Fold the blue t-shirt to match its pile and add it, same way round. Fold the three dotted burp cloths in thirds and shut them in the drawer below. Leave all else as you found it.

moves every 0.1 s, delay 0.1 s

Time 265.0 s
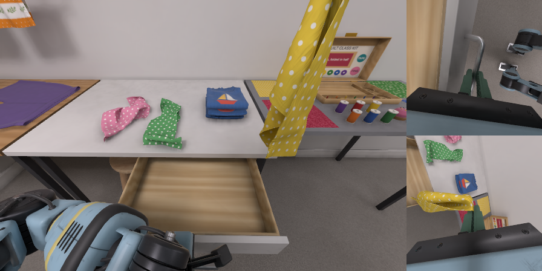C540 R549479326484566573501426567002e607498263 L492618271514597520499521402012e412582282 E500540

L500503492497502501500
L500503493497502501500
L500502495
hold
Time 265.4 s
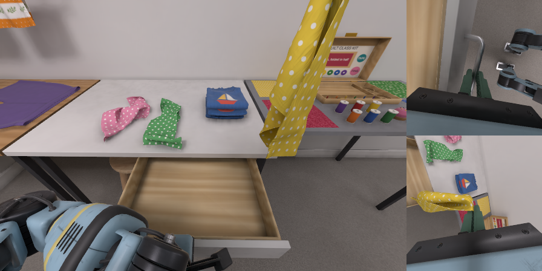C540 R549479326484566573501426567002e607498263 L492618269515597518499518402012e412583282 E500540

hold
L500500500500500500500
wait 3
L500500500500500500517
hold
hold
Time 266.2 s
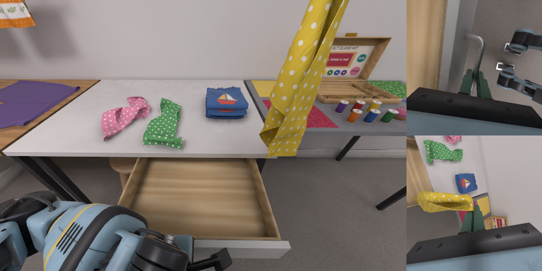C540 R549479326484566573501426567002e607498263 L492618269515597518499518402026e412583282 E500540

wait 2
L500500500
hold
L500500499499501501500
R499500500501499499500 L500500498499502501500e502493504
R499501500502498498500 L500497498499501501500e502488507
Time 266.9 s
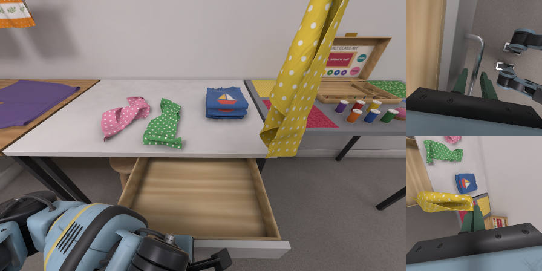C540 R549479326484566573500426567002e607498263 L492618268514598517498517402029e412582283 E500540

R498502500503496497500 L500493498e502487507
R497502499504495496500 L500490499e503489506
R497502498505494496500 L500488499e503486507
R496502499505493495500e502510506 L500486499e503482509
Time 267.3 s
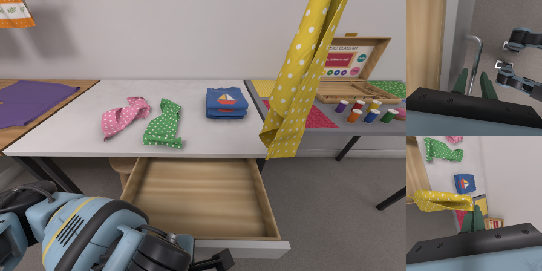C540 R548480326483563575492423563002e609500263 L492615268513598516497517401029e413576286 E500540

R496502499505493495500e501511508 L500486499e503482508
R495504499506493495500 L500487500e503486506
R496502498506493495500 L500487500
R496503498505493494500 L501488500
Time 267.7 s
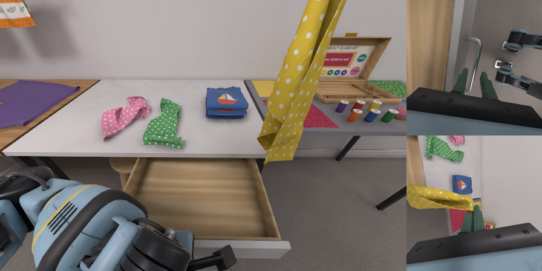C540 R546481325479558578480419555002e610504265 L492609267513598516497517401029e415569289 E500540

R495503499505493494500 L501490500500500499500e500487504
R495503500506493494500 L500491501e496483505
R495502499506493495500 L499490501500501499500e496484503
R495502498505493495500 L499490501500501498500e496488501
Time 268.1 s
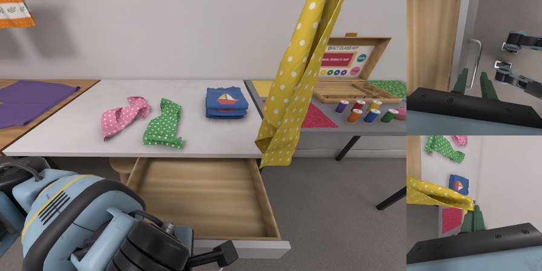C540 R544482325476554581467417545002e612506265 L492604268515598516497517401029e414563290 E500540

R495503498505493495500 L499491502500500498500
R495503499506493494500 L499492503500500498500
R495502499506493494500 L498492503
R495502498505493495500 L498492503501500498500
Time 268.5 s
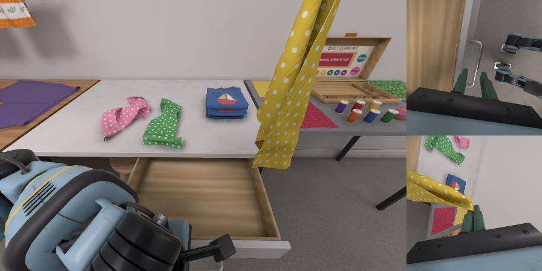C540 R542483324471549582455417534002e614508265 L491600268518597516497517402029e412560290 E500540

R494503498505493495500 L498492503501501498500
R494503499506493494500 L497492503500501498500
R495503499506493494500 L496492504500500498500
R495503498505493495500 L496493504
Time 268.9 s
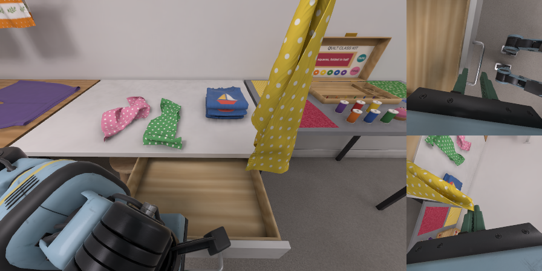C540 R540484324467546583447419524002e615510265 L490597270520597517496518402029e409559290 E500540

R495502498505493495500 L497493504500500498500
R495502499505493495500 L497493504500501498500
R494503498506492495500 L496493505
R494503498506493494500 L495493506501500498500
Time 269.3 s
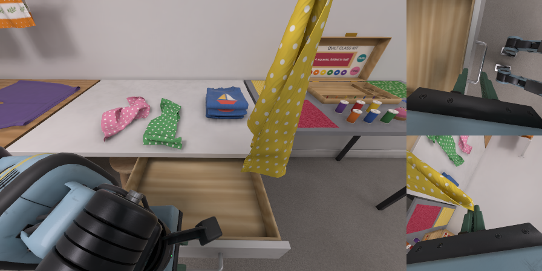C540 R537486323461542582437423509002e617513265 L489593272523596517496518402029e405557288 E500540

R495503499505493494500 L495493505
R494503498505493495500 L495493505500500498500
R494503498506493495500 L495493505500501498500
R494502499506493495500 L495493506
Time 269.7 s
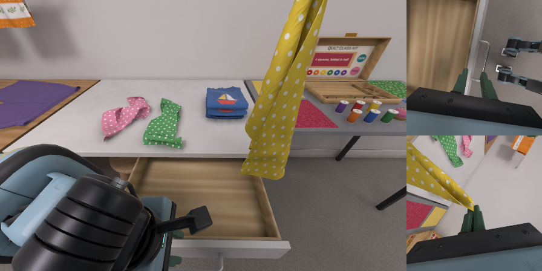C540 R534487322455538581431428496002e618515265 L486590274526595517497519402029e399556286 E500540

R494502498505493494500 L495493506500500498500
R494503498505493494500 L495493506500500498500
R494503498506493495500 L494493505501501498500
R494503498506493495500 L494493505
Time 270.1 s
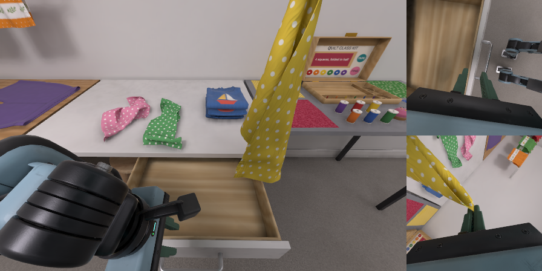C540 R532488322450536579426435483002e619518265 L484587277529594517496519402029e395555284 E500540

R494503498505493495500 L495493506501500498500
R494503498505493494500 L495492507501501496500
R494503499506493494500 L494492506502502495500e485505489
R494503498506493495500 L493492507502502495500e485507488
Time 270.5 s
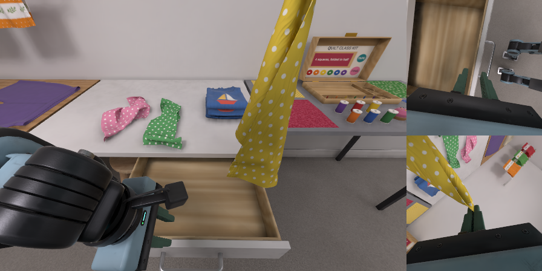C540 R529490321445534576423444469002e619519265 L481584279533593518496521402029e389555281 E500540

R495502498505493495500 L493493508502501495500
R495502498505493494500 L493492508502501495500
R493503498506492494500 L492492508503502494500
R493503498506492495500 L490492508503502494500
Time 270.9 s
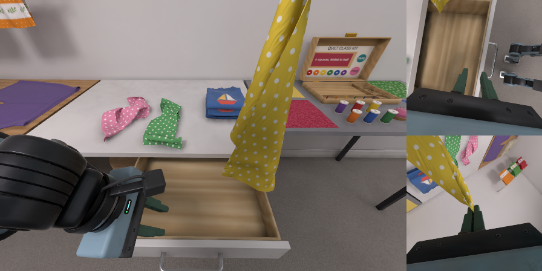C540 R527491320440533573423452458002e619521266 L479581282540590520496524403029e384556277 E500540

R494503498505493495500e501501499 L489492509503502495500
R494503498505494495500 L489492509502502495500
R494502498506493495500 L489492509502501494500
R494503498506493494500 L488492510503501494500
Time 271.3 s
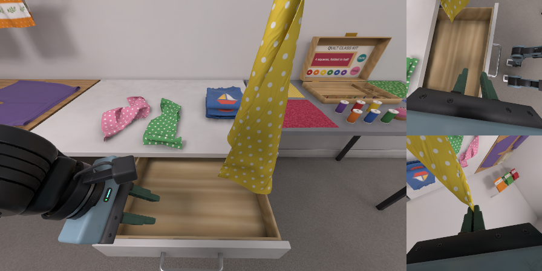C540 R524492319434532568425463445002e619522266 L474576287549584523495529404029e373556267 E500540

R494503498505493494500 L488492511503502495500
R494503498505493495500 L488492511502502495500
R494503499506493495500 L487492511502502495500
R494503498506493494500 L486491512503501494500
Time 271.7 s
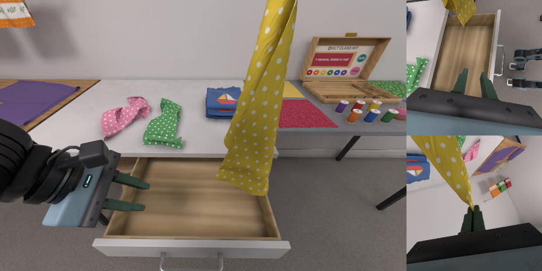C540 R521494318430532564429475434002e619523267 L468573292556579524495533406029e366556258 E500540

R493503498505493494500 L486492511503501494500
R493503498505493495500 L485492511502502495500
R494504498505493495500 L485492512502502495500
R494503498506493495500 L485492513502502495500
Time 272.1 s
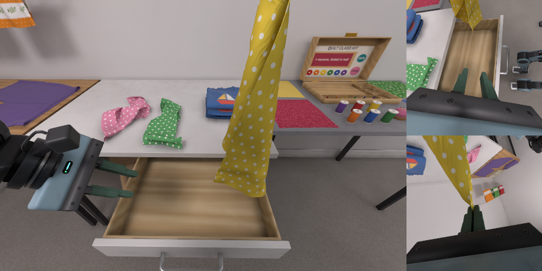C540 R518495317426533559435486425002e618524269 L462569297563573526495537407029e361555249 E500540

R494503498506493495500 L485492512503502495500
R495503498504494495500 L487493510503501495500
R496502499503495496500 L489494509502501496500
R497502499503496497500 L492496506501501497500
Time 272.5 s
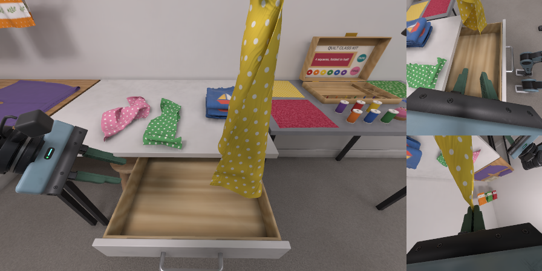C540 R516496317423535554442497419002e616525270 L455566302569567527496540409029e358554243 E500540

R498502499502498498500 L495498504
R499500499501499499500 L498499502
hold
L500500500
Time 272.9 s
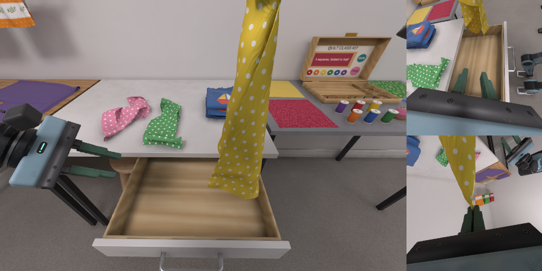C540 R515497316422535552444500417002e616525271 L454565303571566527496541409029e358554243 E500540

hold
hold
hold
hold
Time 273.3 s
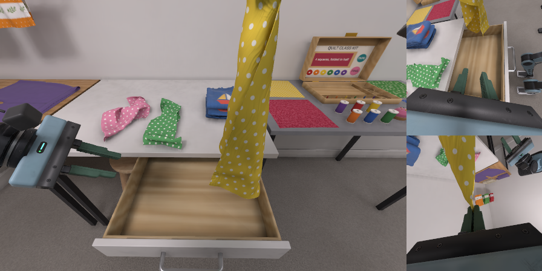C540 R515497316422535552444500417002e616525271 L453565303571566527496541409029e358554242 E500540

E500496
E500479
E500455
E500439
E500443
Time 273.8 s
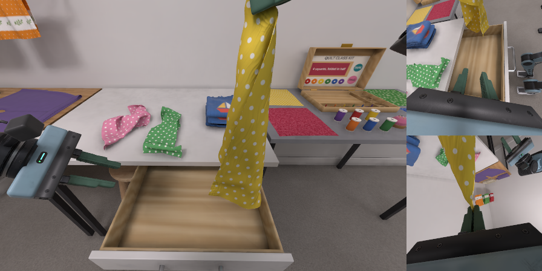C534 R515499315422535552444500417002e616528270 L453567302570566527496541409029e358556241 E500533

hold
hold
hold
hold
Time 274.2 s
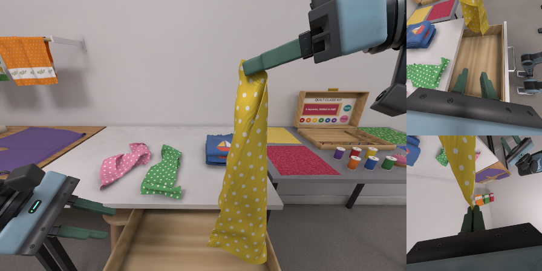C525 R515503315422535552444500417002e616532269 L453571301570566527496541409029e358560240 E500524

hold
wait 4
L501499501499500499526
L503499503498500498500
L505499507497500496500
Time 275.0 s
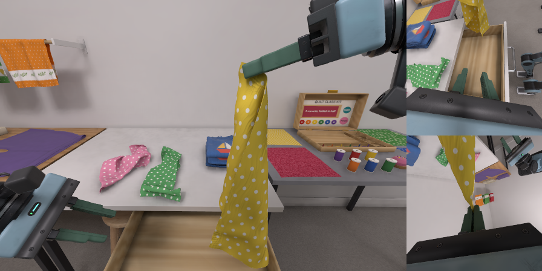C524 R515503315422535552444500417002e616532269 L454571302571565526497540408046e358561241 E500524

L507498509495500494500
L509497512493499492500
L511496515491499491500e509506516
L513496516491500491500
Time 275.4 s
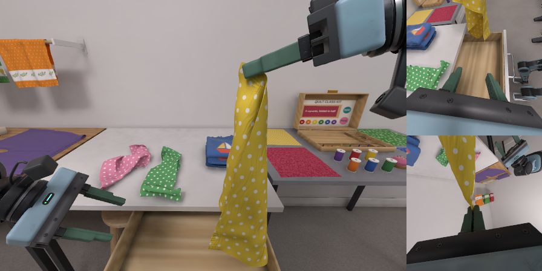C524 R515503315422535552444500417002e616532269 L457570306577560521501532405055e361564247 E500524

L514495516491500491500
L514496515490499490500
L513495515491499490500
L513495515491499490500
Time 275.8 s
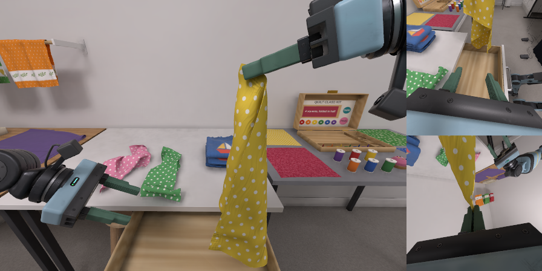C524 R515503315422535552444500417002e616532269 L463568313585551513505517402055e367568255 E500524

L513495515491500490500
L514496515491501490500
L514496514492502492500
L514497513495507494500
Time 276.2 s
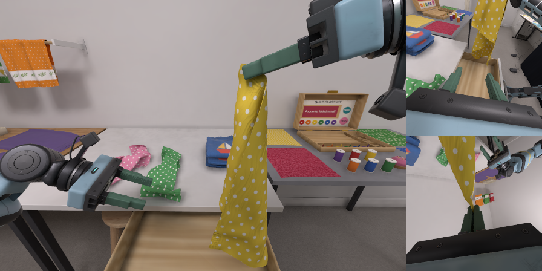C524 R515503315422535552444500417002e616532269 L469566319591540507506504400055e372572260 E500524

R500500500 L513497512499511495500
L513497512500513496500
L513496511499513497500e526499524
L514497510499513496500e527497524
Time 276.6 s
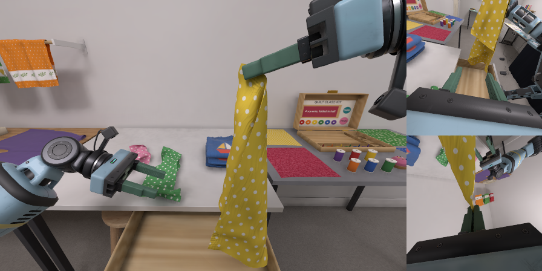C524 R515503315422535552444500417002e616532269 L474565325594533491491499400055e383575270 E500524

L514497511499513496500
L513497511500513496500
L513497510500513497500
L513497509499512497500
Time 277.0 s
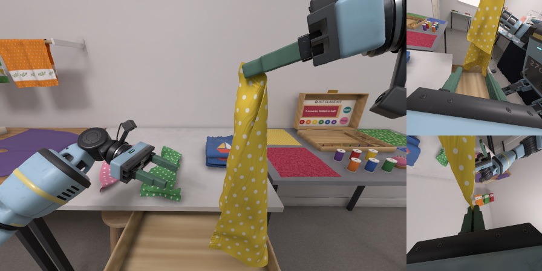C524 R515503315422535552444500417002e616532269 L480563329592527471470499404055e396573280 E500524

L513497509499512497500
L511498508499510497500
L508498506500508497500
L505499504500505498500
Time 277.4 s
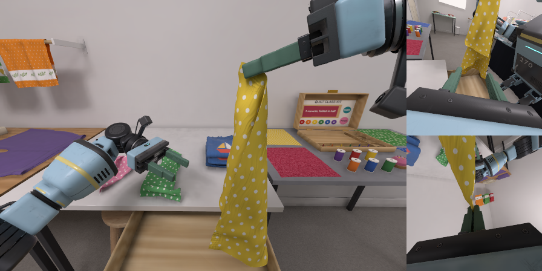C524 R515503315422535552444500417002e616532269 L486562333586522455454499411055e411569288 E500524

L503499502500503499500
hold
L501500500
hold
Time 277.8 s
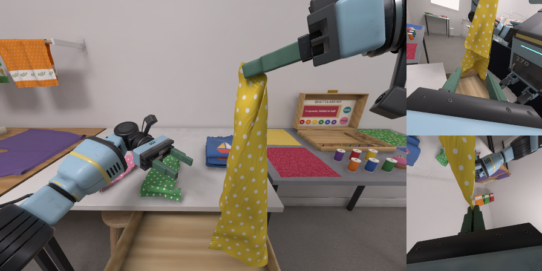C524 R515503315422535552444500417002e616532269 L488561334584520450449501414055e417567290 E500524

hold
R499500499 L500500499500501501495
R499500497500499500500 L501499497500502501500
R498500494500497500500 L502497495500503501500
